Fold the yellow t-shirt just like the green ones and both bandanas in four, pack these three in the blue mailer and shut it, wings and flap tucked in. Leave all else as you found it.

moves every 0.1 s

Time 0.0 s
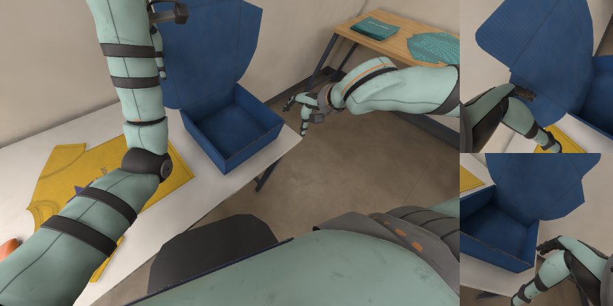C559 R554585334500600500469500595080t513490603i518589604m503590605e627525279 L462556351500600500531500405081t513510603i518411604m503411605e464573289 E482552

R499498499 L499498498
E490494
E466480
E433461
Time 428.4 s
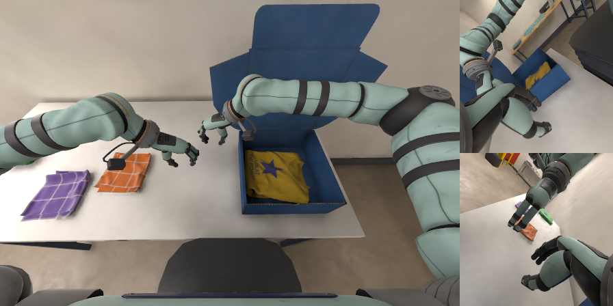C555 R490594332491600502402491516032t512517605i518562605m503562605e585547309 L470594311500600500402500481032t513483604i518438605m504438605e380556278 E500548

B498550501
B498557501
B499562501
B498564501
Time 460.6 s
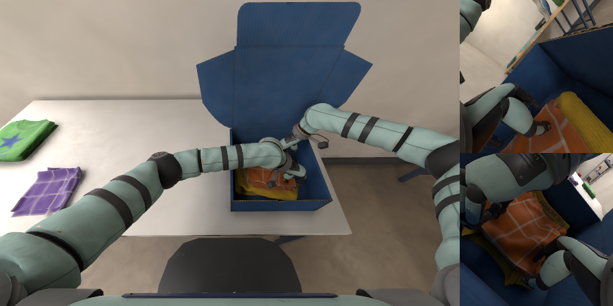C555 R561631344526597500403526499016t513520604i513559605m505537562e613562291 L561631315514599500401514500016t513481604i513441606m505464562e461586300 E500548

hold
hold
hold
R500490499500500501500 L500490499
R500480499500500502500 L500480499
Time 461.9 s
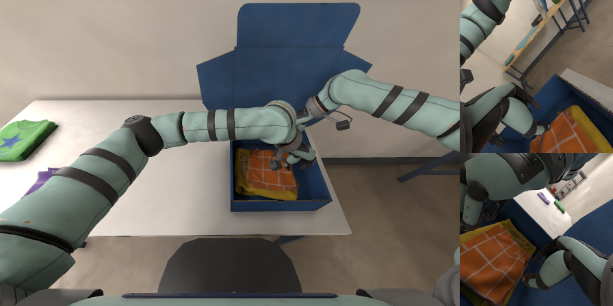C555 R551599341503600500400503508015t513520604i513559605m505537562e620549286 L551600312502600501400502499016t513481604i513441606m505464562e454564310 E500548

R493490496 L492490496
R497496498500500501500
hold
hold
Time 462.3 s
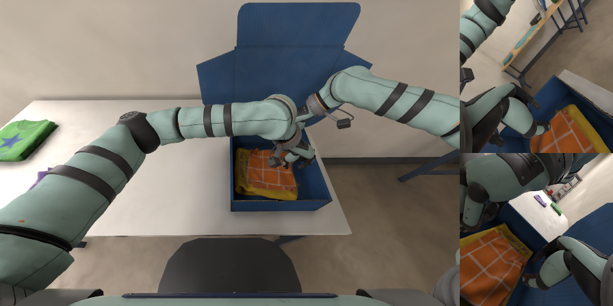C555 R549597340501600500400501508015t513520604i513559605m505537562e620548286 L549597311500600500400500499016t513481604i513441606m505464562e454563311 E500548

hold
B500504500
B499511500
R497498499500500500500 B497518500
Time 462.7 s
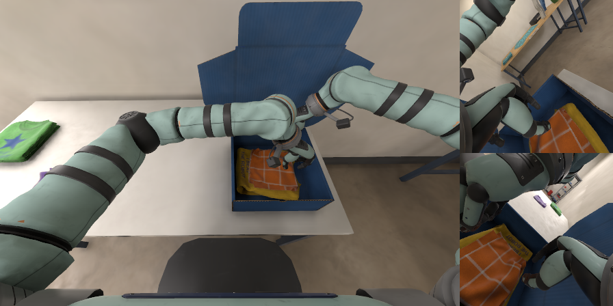C555 R549597340500600500400500508015t513520604i513559605m505537562e619548286 L548598311500600500400500499016t513481604i513441606m505464562e453563311 E500548

B496525500
L496497498 B496533500
B496540500
B495545499
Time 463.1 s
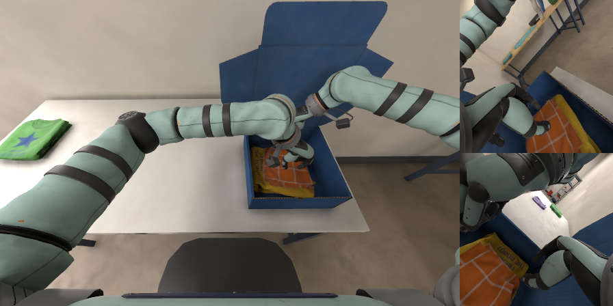C555 R549597340500600500400500508015t513520604i513559605m505537562e622548287 L549597311500600500400500499016t513481604i513441606m505464562e455563311 E500548

R499499500 B494551499
B493556500
B492560500
B492563500
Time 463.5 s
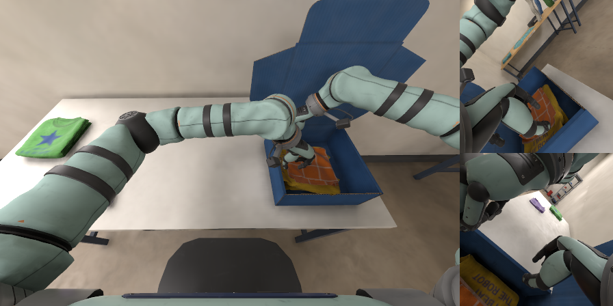C555 R549597340500600500400500508015t513520604i513559605m505537562e623548286 L549597311500600500400500499016t513481604i513441606m505464562e456563311 E500548

B492567500
B491569500
B491569500
B492569499
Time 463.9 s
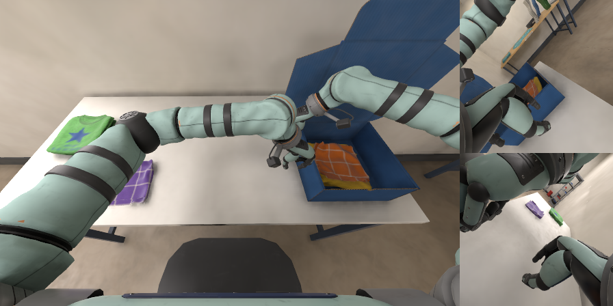C555 R549597340500600500400500508015t513520604i513559605m505537562e624548287 L549597311500600500400500499016t513481604i513441606m505464562e457563311 E500548

B492569499
B491568500
B492565500
B492562500
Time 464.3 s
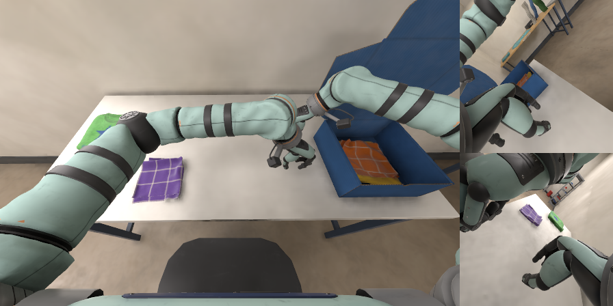C555 R550597340500600500400500508015t513520604i513559605m505537562e624548287 L550597311500600500400500499016t513481604i513441606m505464562e458563311 E500548

B493558500
B494554500
B494548500
B494542499
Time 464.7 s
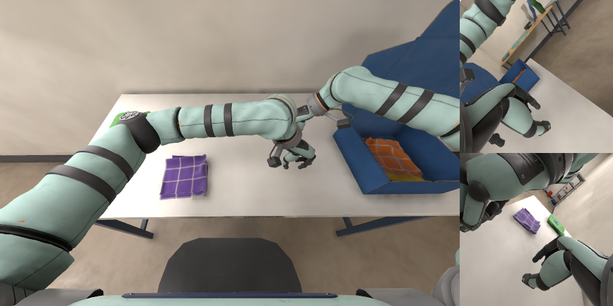C555 R550597340501600500400501508015t513520604i513559605m505537562e623548286 L550597311500600500400500499016t513481604i513441606m505464562e457563311 E500548

B496536499
B497529500
B497522500
B498514500
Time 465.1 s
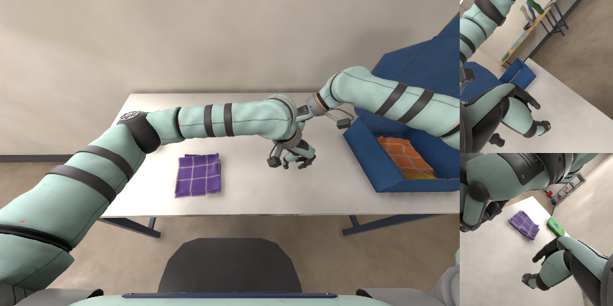C555 R550597340501600500400501508015t513520604i513559605m505537562e622548286 L550597311500600500400500499016t513481604i513441606m505464562e456563311 E500548

B499506500
hold
hold
hold
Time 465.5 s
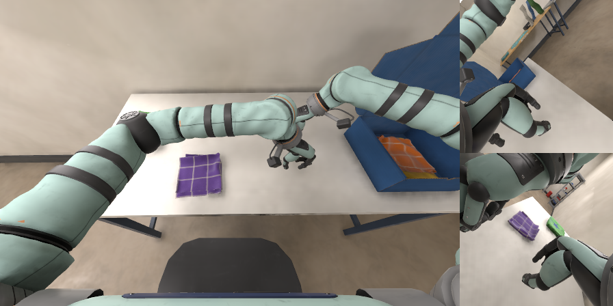C555 R549597340500600500400500508015t513520604i513559605m505537562e620548286 L549597311500600500400500499016t513481604i513441606m505464562e453563311 E500548

hold
hold
R487499500t500501500i500498500 L488499500t500499500i500502500
R477500502500499500500t500505499i500494499m500500499 L479501502500499500500t500495499i500506499m500500499
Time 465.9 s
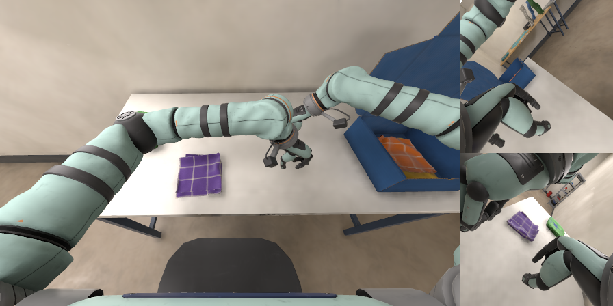C555 R548597340500600500400500508015t513520604i513559605m505537562e619549287 L547597311500600500400500499016t513481604i513441606m505464562e452563311 E500548

R467503504500498501500t500501500i500499500m500500501 L470503504t500499500i500501500m499500500
R460506504500497501500 L463505506500499501500
R455509504501497501500m500500501 L459509506500498501500m500500501
R453512504501497501500 L456513505500498501500
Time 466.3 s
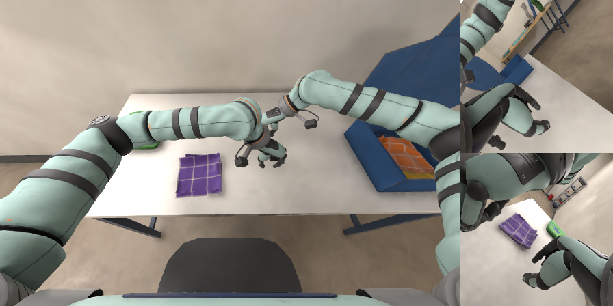C555 R531601343499600500400499504013t513521604i513558605m505536563e609553296 L533600314500600500400500497014t513479604i513442606m505464562e437565310 E500548

R454515504500497501500 L456516504500498502500
R456518503501497501500 L459518504
R458521502501497501500 L461521503499499501500
R460522501501497501500e466515514 L462522502499498501500
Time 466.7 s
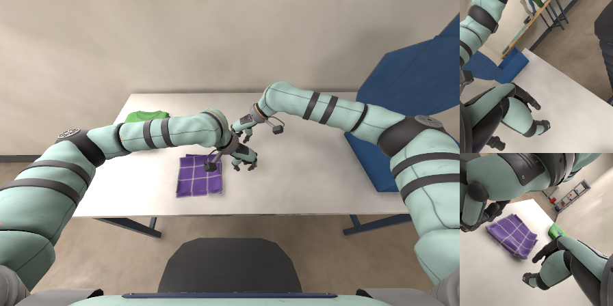C555 R510610345498600499400498499013t513521604i513558605m505536563e595560305 L512610316498600500400498494014t513479604i513442606m505464563e420570305 E500548

R462523500501497501500e466515511 L463523501500498502500
R465524499501498501500 L465525500
R470526499501499501500 L470527499
R475528499 L476527499
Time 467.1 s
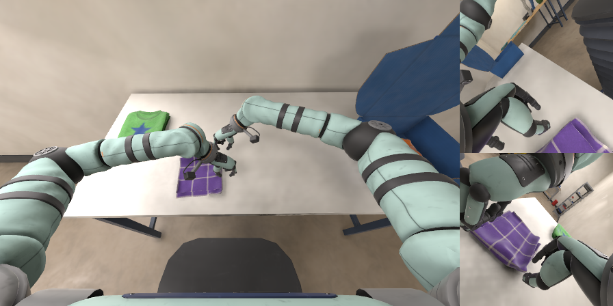C555 R495622345497600499400497496013t513521604i513558605m505536563e581567308 L498622316497600500400497493014t513479604i513442606m505464563e408576297 E500548

R481525499 L481523499e487515484
R487518499 L487518499
R494510498 L494510499
hold
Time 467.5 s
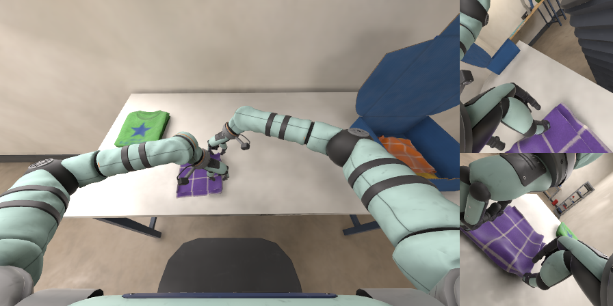C555 R490629345497600500400497496013t513521604i513558605m505536563e574572308 L493629316497600500400497493014t513479604i513442606m505464563e403580291 E500548

L501499499
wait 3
R501498499
L501498499
hold
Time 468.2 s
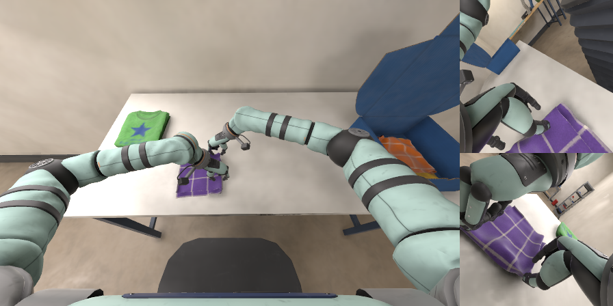C555 R490629345497600500400497496013t513521604i513558605m505536563e574572308 L493629316497600500400497493014t513479604i513442606m505464563e403580291 E500548

L501499499
hold
hold
R501504499 L501504499
R501510499 L501510499
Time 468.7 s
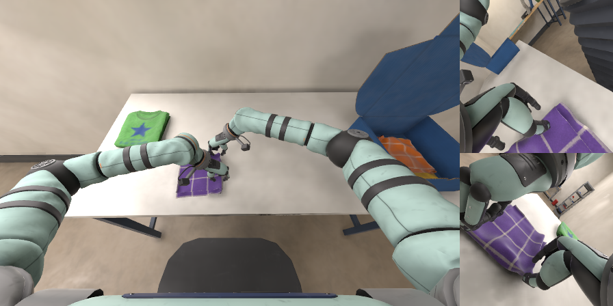C555 R490631345497600500400497496013t513521604i513558605m505536563e574573308 L494631316497600500400497493014t513479604i513442606m505464563e404581291 E500548

R501512499 L501511499
R501512498 L501511499
R501511498 L501512499
R501510499 L501511499
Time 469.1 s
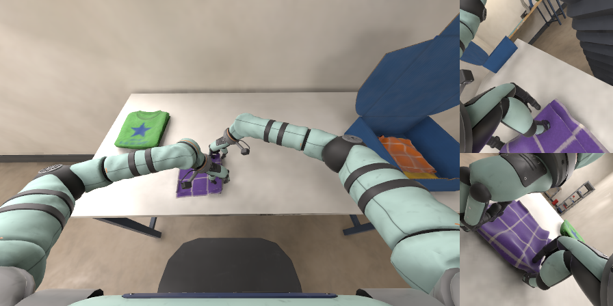C555 R491637345497600500400497496013t513521604i513558605m505536563e573577307 L494637316497600500400497493014t513479604i513442606m505464563e405584290 E500548

R501506499 L501506499
hold
hold
Rt500502500i500498500 Lt500499500i500503500
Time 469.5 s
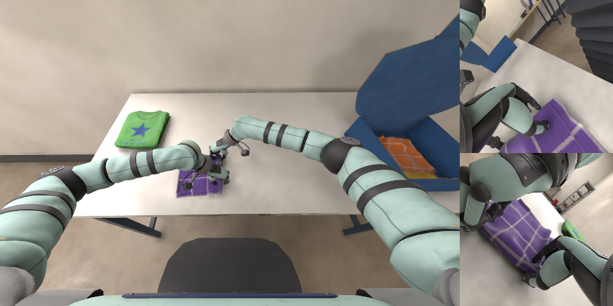C555 R491638345497600500400497496013t513521604i513558605m505536563e572578306 L494638316497600500400497493014t513479604i513442606m505464563e405585289 E500548

Rt500505500i500494500 L500499499t500495500i500506500
hold
Rt500504500i500494500 Lt500496500i500506500
Rt500504500i501494500 Lt500496500i500506500
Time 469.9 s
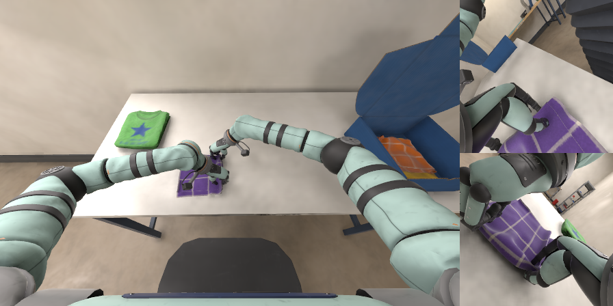C555 R491638345497600500400497496006t513526604i513552606m505536563e572578306 L494638316497600500400497493006t513475604i513449606m505464563e405585289 E500548

Rt500504500i501493500 Lt500496500i501506500
Rt500504500i501493499 Lt500496500i501507499
Rt500504500i501492499 Lt500495500i501507499
Rt500505500i501493499 Lt500495500i501506499
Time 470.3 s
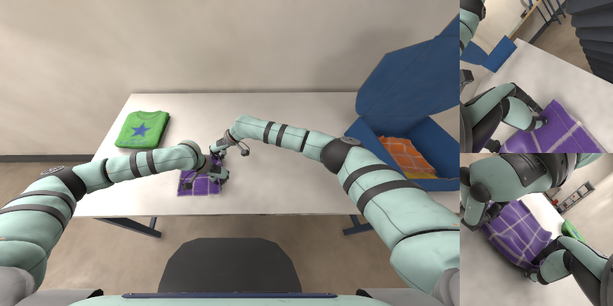C555 R491638345497600500400497496000t513528605i514547606m505536563e572578306 L494638316497600500400497493000t513471605i514455606m505464563e405585290 E500548

Rt500506500i501493499 Lt500495500i501506499
Rt500507499 Lt500493499i501506498
Rt500506498i501493498 Lt500492499i500503499
Rt501515495i503484494m500500498 Lt501490497i501509497m500500499
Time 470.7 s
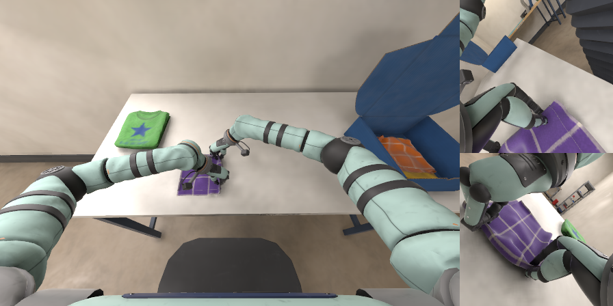C555 R491638345497600500400497496000t513530605i514545606m505536563e572578306 L494638316497600500400497493000t512470606i514456606m505464563e405585290 E500548

Rt502523490i504475488m500500497 Lt502480492i503518492m500500497
Rt503527488i506473486 Lt503473487i505526486
Rm500500497 Lm500500497
Rm500500497 Lt503473488i505526486m500500497
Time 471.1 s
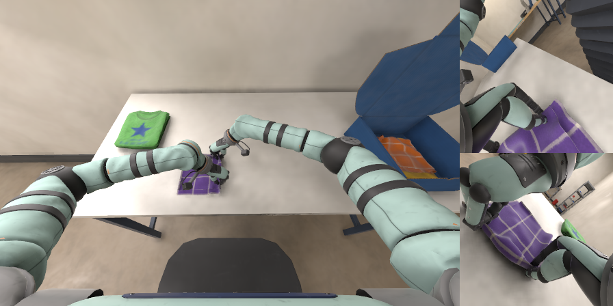C555 R491638345497600500400497496000t513530605i514542605m505537560e572578306 L494638316497600500400497493000t512469605i514457605m505464559e405585290 E500548

hold
Rm500500497 Lm500500497
hold
Rm500500497 Lm500500497
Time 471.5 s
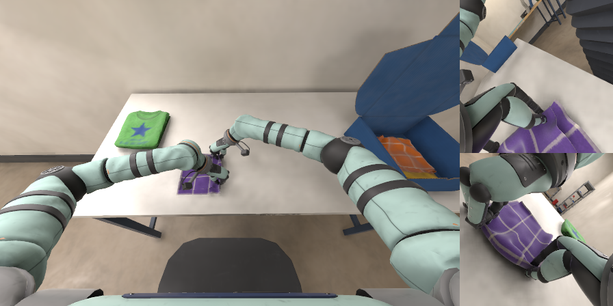C555 R491638345497600500400497496000t513530605i514542605m505537555e572578307 L494638316497600500400497493000t512468605i514457605m505463555e405585290 E500548

hold
Rm500500498 Lm500500498
Rm500501498 Lm500499498
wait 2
R500495499 L499495499500500499500
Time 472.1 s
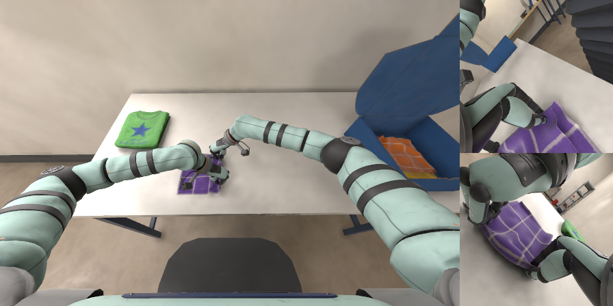C555 R491637345497600500400497496000t513530605i514542605m505538553e572578306 L494638316497600500400497493000t512468605i514457605m505462553e405585290 E500548

R500489499500501499500 L499489499
R499481499 L498481500500501498500
R498475499500501499500 L498475499500502497500
R498473499500502499500e501481506 L497472498
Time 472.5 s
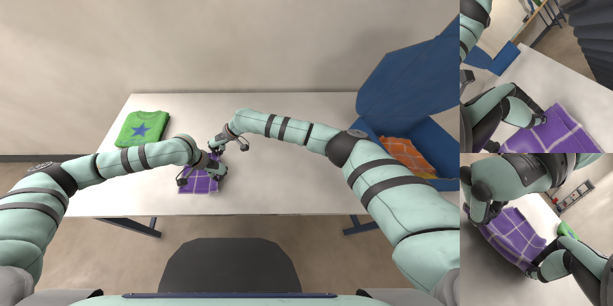C555 R490629345499600500400499498000t513530605i514542605m505538553e574573308 L493629316500600500400500494000t512469605i514457605m505462553e402582290 E500548

R498473499500502500500 L497473498
R499473499500502500500 L497473499500501500500
R499474500 L497474499
R498479500500501500500 L497480499
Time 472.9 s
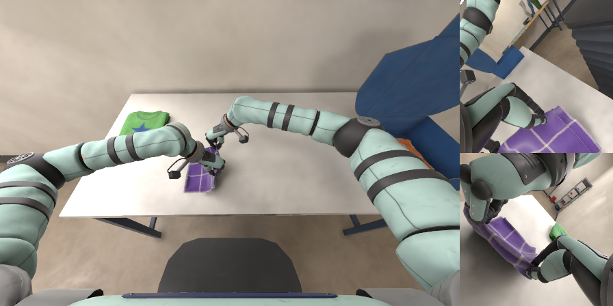C555 R489619345499600500400499500000t513530605i514542605m505538553e575565310 L491618316501600500400501495000t511469605i514457605m505462553e400574292 E500548

R499485499 L499486498500501500500
L500492499
R501497499 L500497499
hold
hold
